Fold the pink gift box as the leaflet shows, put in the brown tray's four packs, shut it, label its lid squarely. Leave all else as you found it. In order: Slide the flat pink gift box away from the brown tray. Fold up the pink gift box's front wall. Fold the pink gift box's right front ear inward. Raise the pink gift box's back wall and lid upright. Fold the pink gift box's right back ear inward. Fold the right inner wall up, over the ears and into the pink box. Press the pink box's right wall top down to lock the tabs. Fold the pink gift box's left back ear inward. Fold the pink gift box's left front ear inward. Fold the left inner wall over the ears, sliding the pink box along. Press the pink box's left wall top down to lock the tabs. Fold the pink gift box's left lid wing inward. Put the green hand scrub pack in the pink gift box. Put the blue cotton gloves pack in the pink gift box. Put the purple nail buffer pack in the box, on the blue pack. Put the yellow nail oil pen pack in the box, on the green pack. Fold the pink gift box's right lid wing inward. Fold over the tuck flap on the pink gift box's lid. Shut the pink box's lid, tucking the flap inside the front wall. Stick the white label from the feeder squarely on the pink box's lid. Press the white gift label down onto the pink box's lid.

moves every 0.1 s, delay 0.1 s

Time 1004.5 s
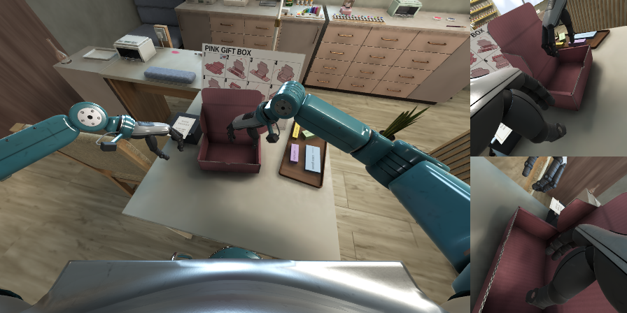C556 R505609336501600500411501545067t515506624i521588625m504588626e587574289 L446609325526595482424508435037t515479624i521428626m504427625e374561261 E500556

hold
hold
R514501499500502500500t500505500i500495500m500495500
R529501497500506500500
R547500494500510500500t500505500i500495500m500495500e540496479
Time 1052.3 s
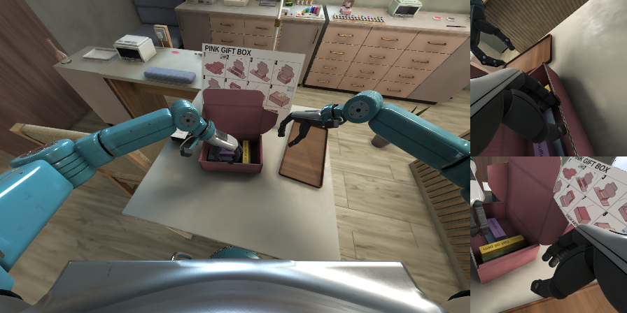C556 R545607339463591481458502591036t515521625i521572626m504572626e616565269 L491622325498600500400498492037t515479624i521428626m504427625e408573288 E500556

R495500532498506501500 L500524500
R485501522 L499520500
R479502509501500500500 L500514500
R477503499502499500500e493502506 L499510499
R481503490503499500500 L498511499
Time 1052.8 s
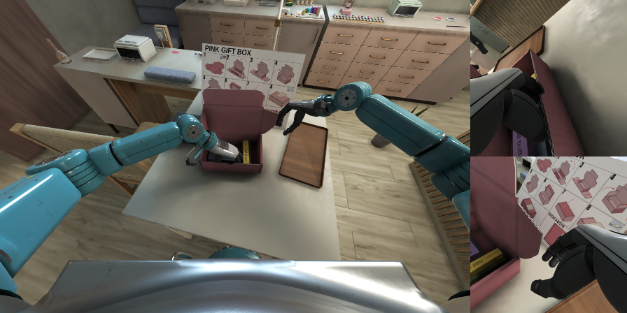C556 R542607352457588481469505595036t515521625i521572626m504572626e609567277 L492633326499600500400499492036t515479624i521429625m504428625e410577287 E500556

R489502482506498501500 Li500497500
R494503476508498501500
R492504474510498500500 L498511499500500501500t500499500
R485504477511499497500i501499499 Li500496501
R479503481513501495500i501498499 Lm499498501
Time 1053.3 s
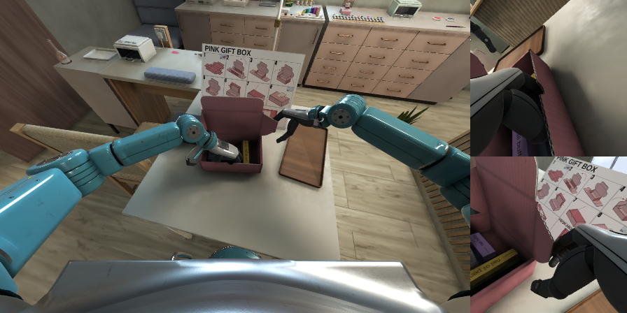C556 R535608343457590491467494594037t515521625i520574626m504572626e613569271 L492633326499600500400499493036t515480624i521430624m504428625e410577287 E500556

R475501487514504494500i501498499 Li500495501
R472499493515508492500i501497499
R471499500515511489500 Lt500498500i500495502
R471498507515515488500i501499500 Li500494502m500498501
R473499512512518488500
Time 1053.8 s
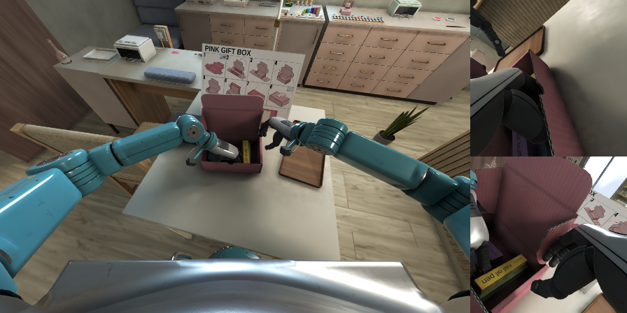C556 R524609338471594518474474593036t515521625i521571624m504572626e607578270 L492633326499600500400499493036t515480624i521429625m504428625e410577287 E500556

R476499516509521488500i501501501 Li500493501
R480500518506522490500i501502501e446514523 Lt500498500
R484500519504522492500i501502501 Li500492501
R489501517502518495500i500502501m501502500 Lt500498500
R493500512501511497500
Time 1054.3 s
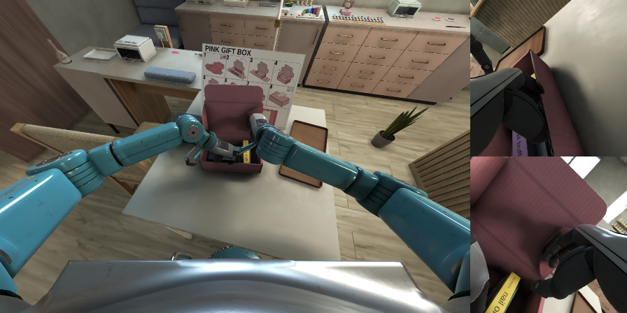C556 R514609346498593537502463593035t515521625i522571625m503570625e582588280 L492633326500600500400500493036t515479624i521429625m504427625e410578287 E500556

R498500507500505498500m501504500 Li500492501
R500501504i499500499
R503501500499497500500m500505500 Li500491501m501499501
R508501493497490502500
R515501487495483504500
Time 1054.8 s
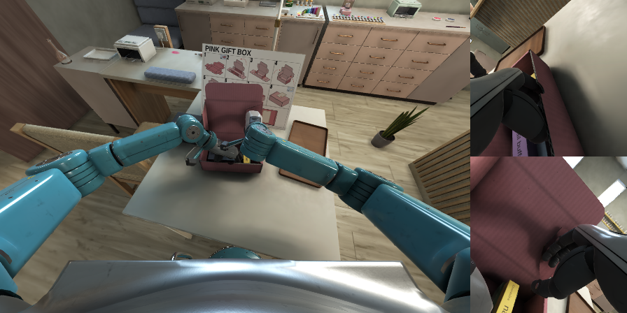C556 R513609348503593538510462592036t515521625i521572625m504571625e577589282 L492633326500600500400500493036t515479624i521429625m504427625e410577287 E500556

R521501482494477506500m500503501
R525500482492478509500e558481479
R530500487488484512500m500500501 Lt499499500
R529499494487491512500m500498500 Lm500500501
R525499498488496510500
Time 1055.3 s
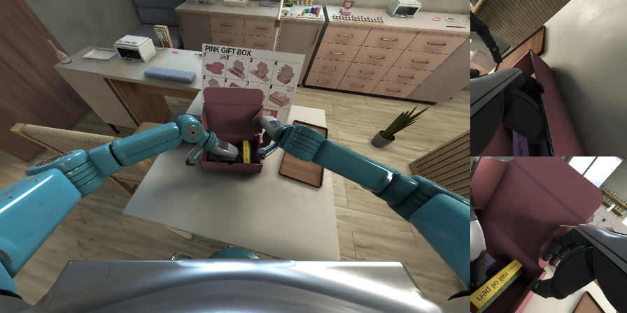C556 R522609340480595524483473595038t515521625i521572625m504575626e601583272 L492633326500600501400500493037t516479624i521428625m504427625e410578287 E500556

R516499500492499507500 Li500492502
R508500502496500503500
Lt498498500
Li500491501
Lt499499500
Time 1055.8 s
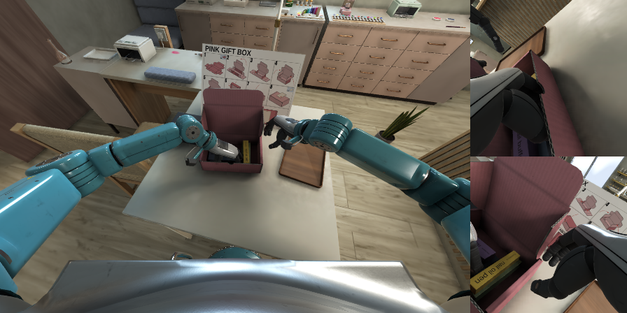C556 R529608338470595512482482597037t515521625i521572625m504573625e609578269 L492633326500600500400500493036t515479624i521428626m504428626e410578286 E500556

hold
Lm500499500
hold
R501501502
hold
Lt499500500i501491500
R500501501
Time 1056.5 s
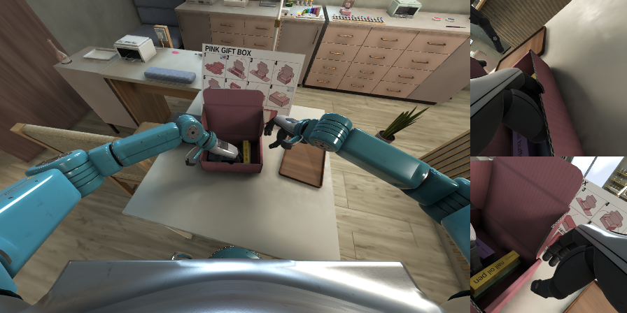C556 R529608339470595512482482597037t515521625i521572625m504573625e609578269 L492633326500600500400500492036t515478624i521428626m504427626e410578286 E500556

hold
R500501500t500503500i500499501m500497500 L499509499t499502500i500491501m499498500
R501501498500495499500t500505499i500499500m500499500 L499502498
R502501495499489497500t501511498i500495499m500497499 L499492498t499503500i500492501
R503500491499482495500t500502500i500498500m500499500 L500477498m500499500e495487506
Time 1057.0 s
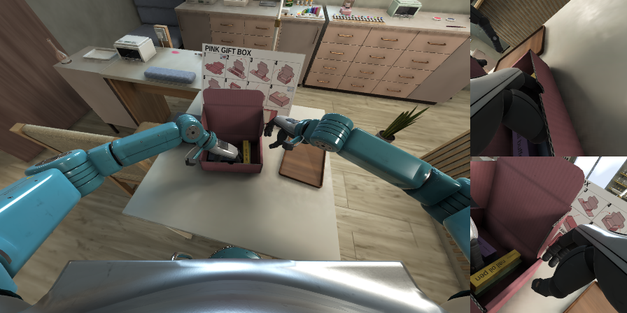C556 R530608338471595510478483596032t515524624i521571625m504571625e609577268 L491633325499600500400499493041t514479624i521421626m504426625e410577286 E500556

R504500486499476494500t500497500 L500463500t500501500i500503500m501500500
R504500485499474494500 L500458500500498500500t501500500i500507499
R503501486499474494500 L501457501501495499500i500507499
R502502487500474494500t500499500 L501458503503488497500
R500502488501473494500 L501458506504479496500i500502500
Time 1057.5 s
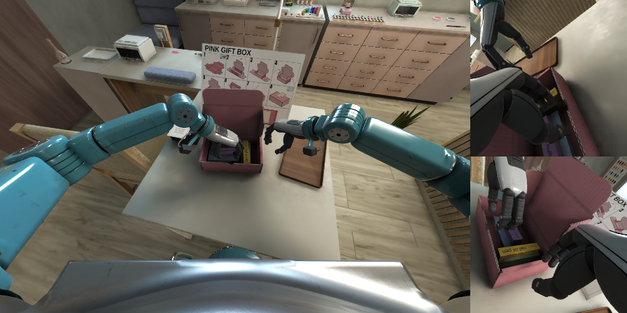C556 R531608330479598498438488578032t515524624i521570626m504570625e614569269 L492613326500600501401500487041t515481624i521425625m504425625e406570289 E500556

R496503491502473494500 L503458508506470494500
R492504494503473494500 L504458510508464492500
R488505497505474494500 L504458511508462491500
R486506499506474495500 L504458511508462491500
R486508500506476496500 L504458511508462491500
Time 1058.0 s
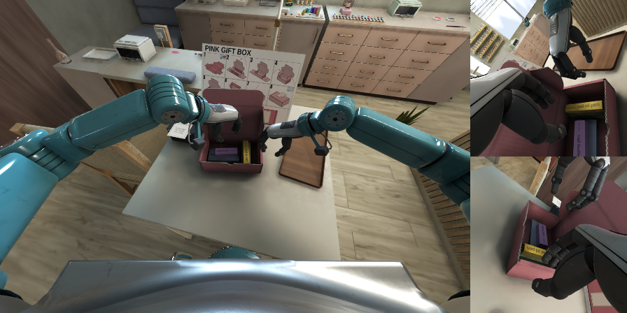C556 R528610327491600497409493540032t515523624i521570626m504570625e612566274 L493591331507598516424516436040t515481624i521426625m504425625e403566289 E500556

R487508501505478497500 L505458511509462492500
R490510502504482497500 L505460513508463492500
R492512502504487498500e489501509 L505463515506466493500
R495514502502492498500 L505471521503473495500
R498515503501496499500 L505478527500480497500
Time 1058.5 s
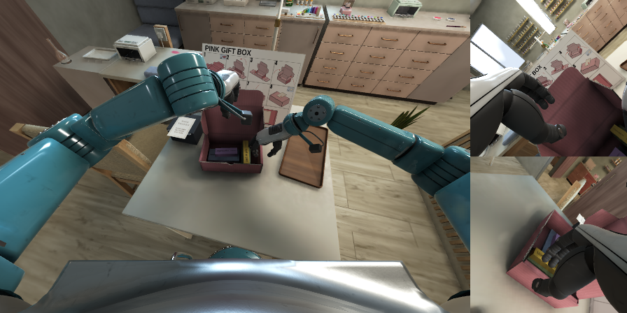C556 R523616328496600503400496509032t515523624i521570626m504570625e604568281 L496570338505594533480533408040t515481624i521426625m504425625e419563297 E500556

R500517503 L503487534496489499500
R501517503 L503493538494495500500e514484507
R500514502 L502496534494499500500
R500510502 L502498525495500500500
R500505501 L501500513
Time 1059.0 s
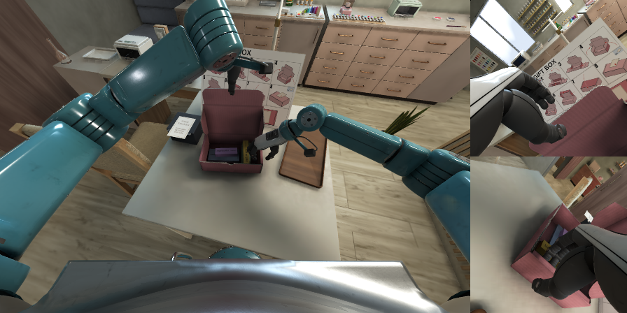C556 R523623329497600503400497506032t515523624i521570626m504570625e601571281 L497565355502597525495525403040t515481624i521426625m504425625e430555301 E500556

hold
hold
hold
hold
L500500501
hold
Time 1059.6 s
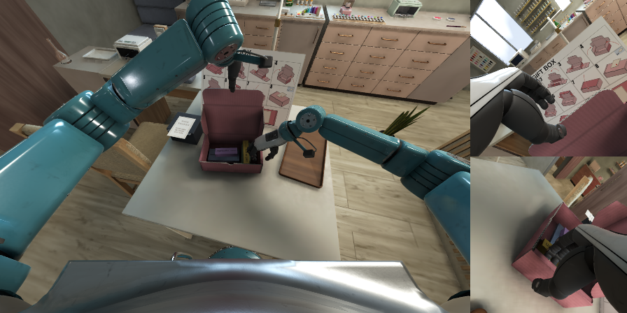C556 R523624329497600504400497506032t515523624i521570626m504570625e601572281 L497565357502597524494524403040t515481624i521426625m504425625e431554302 E500556

R500500499 L500500500
hold
hold
hold
Rt500504500i500495500m500495500 L500504500t500495500i500505500m500505500
R499500499500499500500 L500508500499500501500
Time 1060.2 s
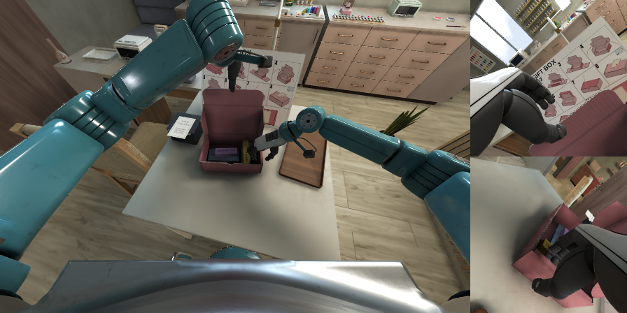C556 R523624329497600504400497506032t515524624i521570626m504570625e601572281 L497565357502597524494524403040t515480624i521426625m504426625e431554302 E500556

Rt500504500i500494500m500495500 L500513500i500505500m500505500
Rt500503500i500494500m500495500 L500516500498500500500t500496500i500505500m500505500
Rt500503500i500494500m500495500 L499516499t500496500i500505500m500505500
Rt500503500i500494500m500495500 L499514499499500500500t500496500i500505500m500505500
Rt500504500i500494500m500495500 L500511500499500500500t500496500i500505500m500505500
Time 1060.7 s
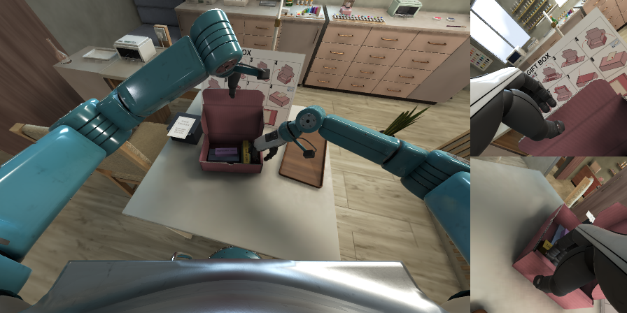C556 R523624329497600504400497506017t516529624i521560626m504562625e601572281 L497572357501598522494522403024t515474624i521435625m504434625e430558301 E500556

Ri500494500m500495500 L500508500t500496500i500505500m500505500
Rt499504500i500499499m500495499 L500504500t500495500i500505500m500505500
Rt499504500m500494500 Lt500495500i500505500m500505500
Rt500502500m500495500 L500500500t500495500i500506500m500505500
Rt501513496i500489497m500496498 Lt500495500i500506500m500505500
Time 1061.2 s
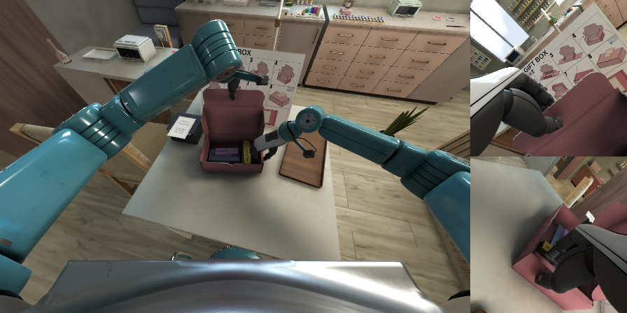C556 R523624329497600504400497506008t515533625i521557625m504555626e601572281 L497575357501598521494521402010t515467624i521442626m504442625e430560300 E500556

Rt503527488i499480492m500492494 Lt500495500i500506500m500505500
Rt505537481i498475488m501488492 Lt500495500i500505500m500505500
L500500499501500500500
Ri497475487m500487493 L500500498503500500500t501486494i499510495m500504497
L500502493510500500500t503472486i498519490m500508494
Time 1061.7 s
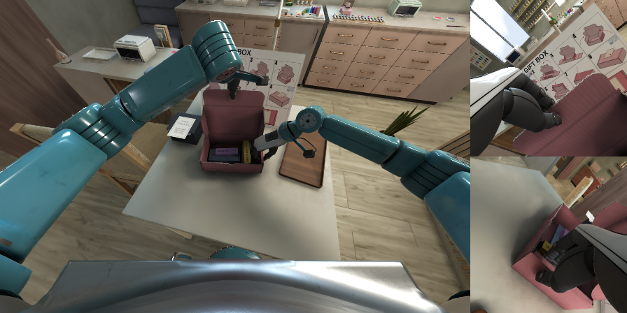C556 R523624329497600504400497506003t516536624i522554625m506555625e601572281 L497575357501598522494522403000t515463625i521448626m504448626e430560300 E500556

L499502489517500499500t505462478i497525485m501512492
L499502486521500499500t505465480e484513493
L499503486522500499500t505466481i498526486e485513492
L500504488522500499500e488515491
L499505491522500498500e490516491
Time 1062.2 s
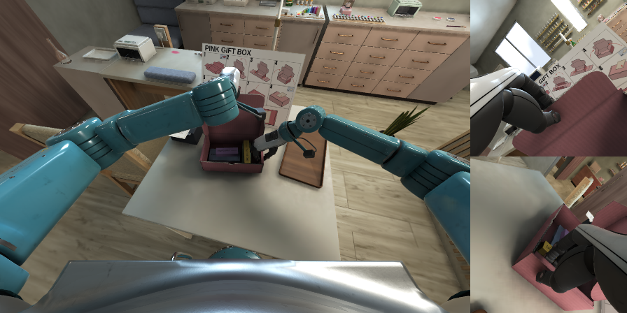C556 R523624329497600503400497506003t515536624i521554625m502554625e601572281 L497575352503586552495552415000t516460623i521448625m509448625e424566297 E500556

L499507495522500499500e492515491
L500510499521500499500e494515491
L500513501520500499500e496515491
L500517502519500499500t505466481m496513492e497515491
L500521503516500500500
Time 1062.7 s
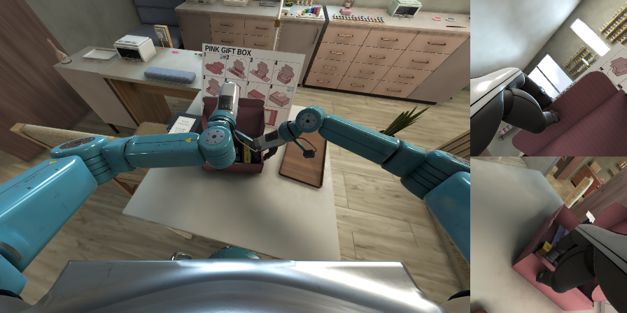C556 R523624329497600503400497506003t515536624i521554625m502554625e601572281 L497577351505560580497580440000t516459623i521448626m509447625e420573293 E500556

L500525504513500500500
L500526504510500500500t505468482i497527485m496515492
L500524504507500500500
L500520504504500501500
L499516504502499501500t506466481i497526486m500512494
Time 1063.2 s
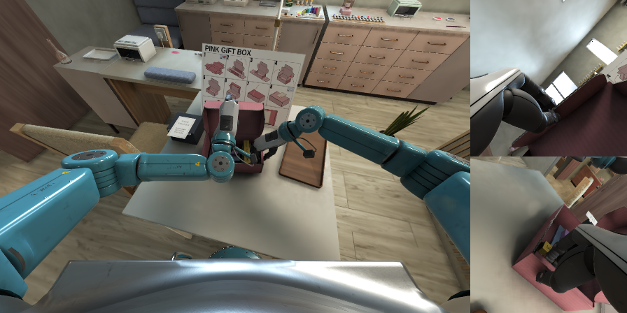C556 R523624329497600503400497506003t515536624i521554625m502554625e601572281 L497585352506541591498591459000t515460624i521449625m505448624e421580289 E500556

L499513503
hold
Lt505464480i497525486m497514493
L500508502497500501500
Lm496515491
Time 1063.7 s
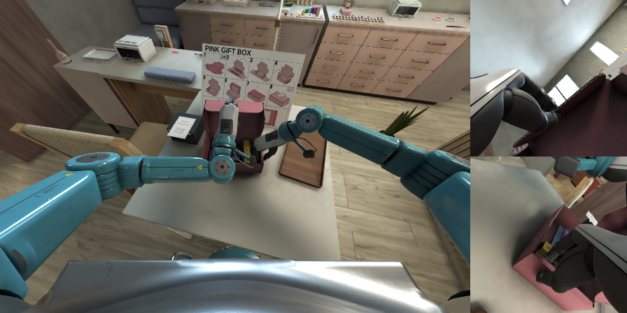C556 R523624329497600503400497506003t515536624i521554625m502554625e601572281 L497586352506538592498593462000t516461624i521449625m509447625e421581288 E500556

hold
Ri498474486
Lt505469484i498522488m500511494
L499510502t502486495i499509496m501505498
L500513501t500501500i501500500m501500500
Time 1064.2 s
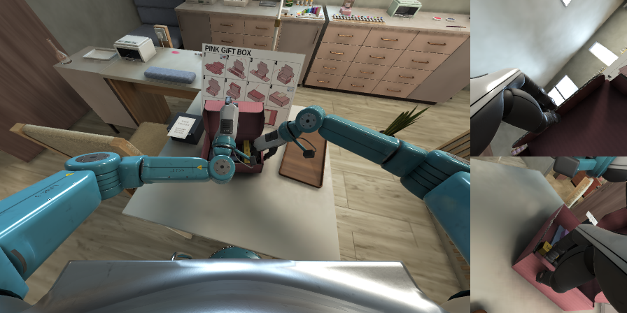C556 R523624329497600503400497506003t515536624i521553625m502554625e601572281 L497586352506538592498593462000t515461624i521448625m504447625e421581288 E500556

L500516501t500501500i500499500m501499500
L501517500t500501499i500500499m501499499
L501516500t500501499i500500499m501500499e503502499
L501517500t500502500i500499499m500500499
L501517501t500508500i499492499m500494499
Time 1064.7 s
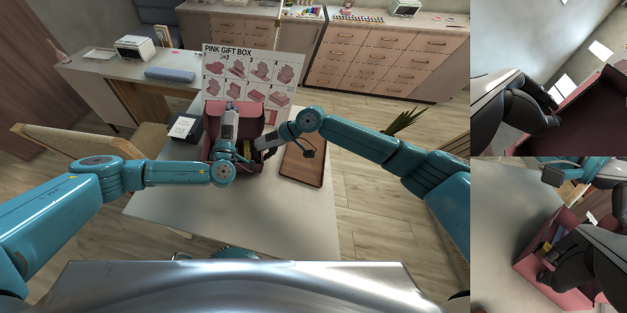C556 R523624329497600503400497506003t515536624i521553625m502554625e601572281 L497592352506539592498592461012t515466624i522441626m506439626e422583287 E500556

L501518502t500514500i499485498m499489498
L501518503i499485497m499489497
L500518503t500506500i499489498m499493498
L500516503t500501500i500494499
L499512502t500499500i500498500m499503499
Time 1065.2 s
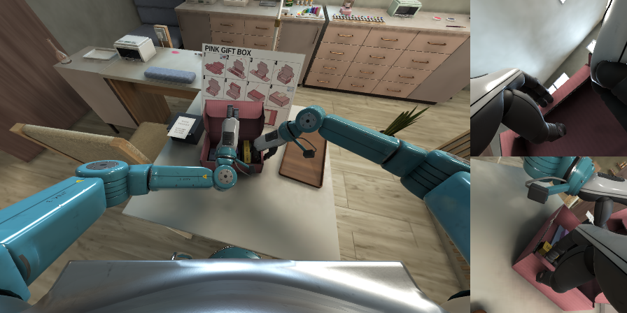C556 R523624329497600503400497506003t515536624i521553625m502554625e601572281 L498599352506539592498592461043t515479624i520423624m504420625e424585286 E500556

L499500499i501503501m499507499
L498486494496499500500t500499500i501506502m500508500e494494504
L498476488495499500500m500508500e491490505
L498472484493500501500i500504501m500507500e490491505
L497471479491500501500e491492503
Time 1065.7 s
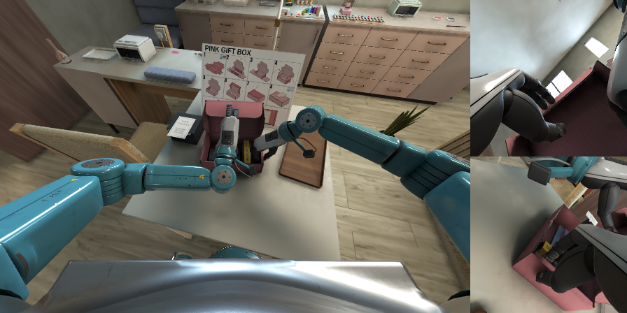C556 R523624329497600503400497506003t515536624i521553625m502554625e601572281 L497594347505544590498590456036t515478624i522427625m504427624e422584286 E500556

L497471475489500501500i499502500m500501501e493493503
L497476477490500501500i500501500m501498501e497494503
L498482481492500501500m501499501e501496503
Rt505535481i498473485 L499490490495499500500i500499500e502498502
L500496496
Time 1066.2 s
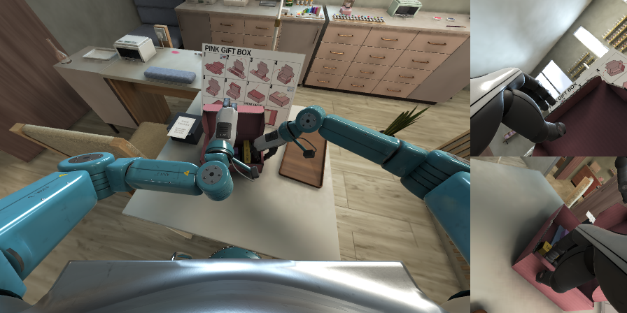C556 R523624329497600503400497506003t515536624i521553625m502554625e601572281 L496582336505558581496582442034t515478624i521429626m504428625e419581288 E500556

hold
hold
Rt504531485i499477488m503489494 L501495505492500501500
Rt501514496i499490496m501496498 L501490510483500501500
R500499500t500499500i500501500m499500500 L502483516473500501500e511480516
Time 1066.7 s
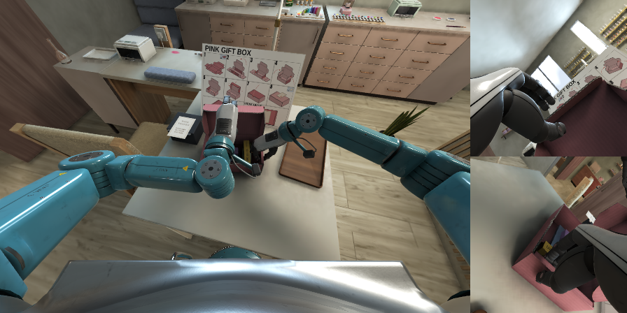C556 R523624329497600503400497506004t515535624i520553625m504554625e601572281 L496581337504565576496576436035t515478624i521428626m504429625e420580288 E500556

R501497499m498501500 L503481521466500502500e517474520
R501488498t500499500i501502500m499502500 L503483526461500503500e523470521
R502477495500501500500t500499500i500502500m500502500 L504490529460501503500e520460521
R504471494499504501500t500497499i500504499m499505499 L504498532462501502500e516451521
R509471493496509502500t501491500i500511500m500511500 L503506533466500501500e515453516
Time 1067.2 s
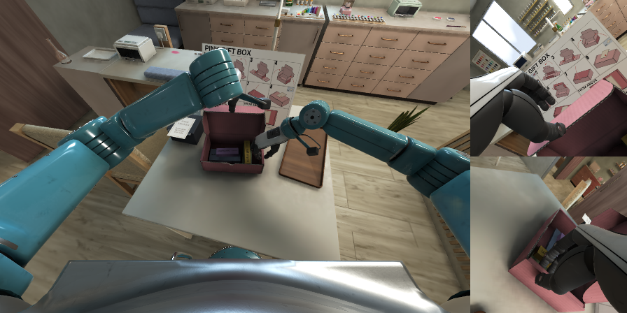C556 R523618327497600504400497507010t514532624i520557625m502557625e603570281 L497575348500597523494523403035t515478624i521428626m504429625e429566298 E500556

R517478494491518504500t501488500i500515500m501515500 L501513526474500500500e515471509
R525485495487527506500t501492501 L500518517484500500500e512490503
R530490494485532508500m502506500 L500523506493500500500e506504500
R531491495484534508500t500499500i501502500 L500524499
R529492495485533508500 L499521492
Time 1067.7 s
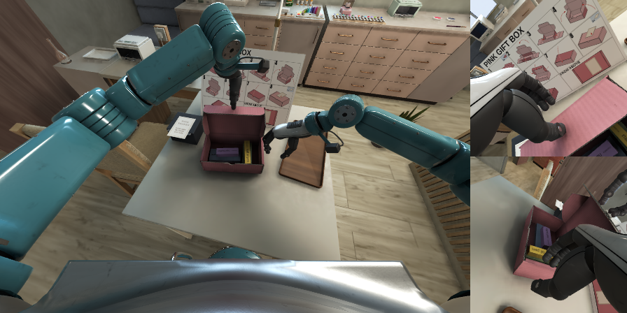C556 R534608324485598488412493548036t515521624i520572625m504572625e614565272 L498583356500599490494490401035t515478624i521428626m504429625e435553302 E500556

R525493496487529507500 L498517488502500500500
R516496497492517504500 L498513483503499500500t500499500
L498511478505499500500
R500500500499501500500 L498510476509500500500
L498512475513500500500
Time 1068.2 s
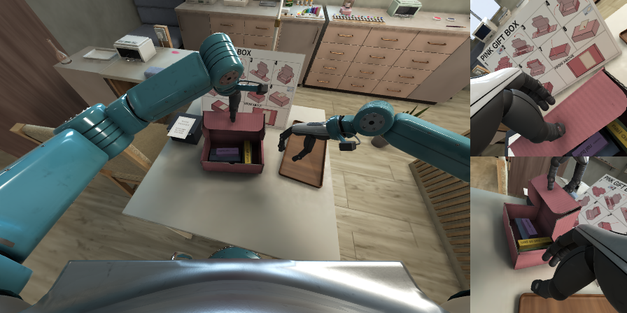C556 R542606322472594480434496575036t515521624i521572625m504572625e622561262 L497589348500600495494495400034t515478624i521428626m504429625e431560300 E500556

L498512475516500500500
L498514475518500499500
L498516475520500499500
L498517476520500499500m499500500
L499515480517500499500i500501500
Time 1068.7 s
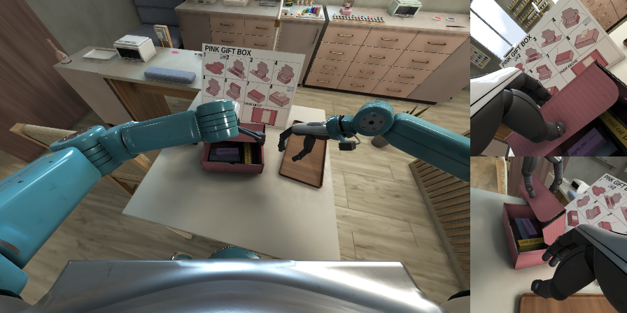C556 R542606322472594480434496575036t515521624i521572625m504572625e622561262 L497595337501596526494526404034t515477624i521428626m504428625e423569296 E500556

L499512486512500499500
L500507492507500499500t500501501
Lm500501500
Lt501501500i500502499
hold
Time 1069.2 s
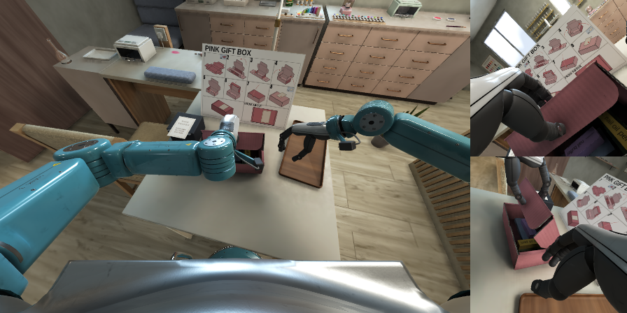C556 R542606322472594480434496575036t515521624i521572625m504572625e622561262 L496598332503591541494541409036t515478625i521428626m504428626e421575292 E500556

Lm501502499
hold
Lt501501500i501500500m501500500
L500503498502500500500t501501500i501499500m500499500
L499505496505500500500
L499509492509500500500t500501500
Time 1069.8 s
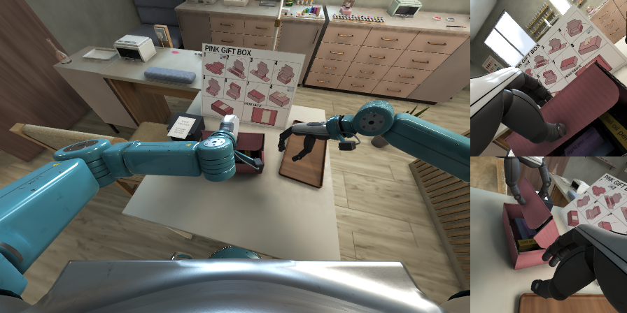C556 R542606322472594480434496575036t515521624i521572625m504572625e622561262 L496598332503591541494542409037t515479624i522428625m504427625e421575292 E500556

L499513489512500499500t500501500
L499516488514500499500i499500500
L499517489514501499500
L500515491513500499500
L500512493510500499500
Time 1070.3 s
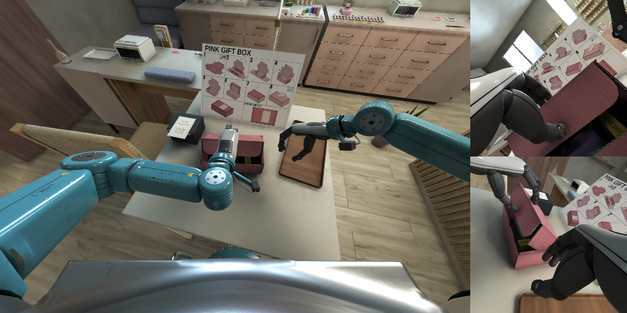C556 R542606322472594480434496575036t515521624i521572625m504572625e622561262 L496604328504581559495559420039t515480624i521426625m504426625e420581288 E500556

L500507496506500500500i500501500
hold
L500501500501500500500
hold
hold
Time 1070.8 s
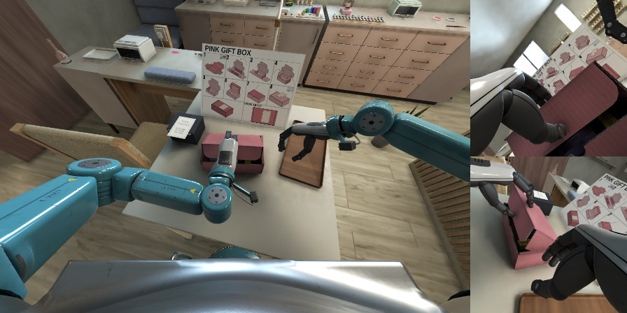C556 R542606322472594480434496575036t515521624i521572625m504572625e622561262 L496607326504574567495567426039t515480624i521426625m504426625e420584286 E500556

L500504500503500500500
L500506498506500500500
L500509497509500499500t500500501
L500512496511500499500e503507496
L500513496510500499500
